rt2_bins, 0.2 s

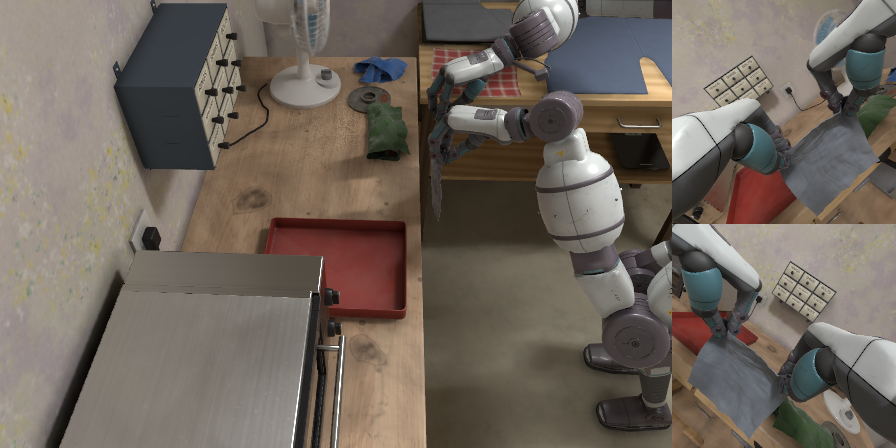R 682 -116 1009, 38 11 -92, 89 24 40, 0, tips 19 48 153, 26 63 155, 6 62 155. L 681 28 1012, 39 -9 -92, -89 24 -40, 0, tips 19 -50 154, 32 -62 155, 6 -63 154. Base. Camera 791 1004 1855, 9 -67 -74, -100 -9 -4

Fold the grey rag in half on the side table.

0 128 128 128 128 128 128 255 128 128 128 128 128 128 128 128 128 128 128 128 128 128 128 254 128 128 128 128 128 128 128 128 128 128 128 128
